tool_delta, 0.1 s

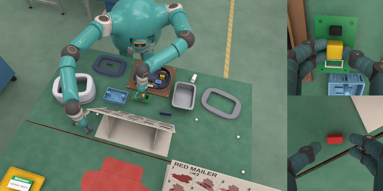R -322 1056 431, 0 100 0, 71 0 -70, 42, tips 0 -30 146, 12 29 147, -12 29 147. L -3 1041 633, 0 100 0, -28 0 -96, 19, tips 0 17 144, 12 -19 146, -12 -18 146. Base. Camera 1100, 0 86 52, 100 0 0

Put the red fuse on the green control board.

R501501500t500500500i500500500m500500500 L498453478500500500485t500487495i500510497m500511497 B500500500
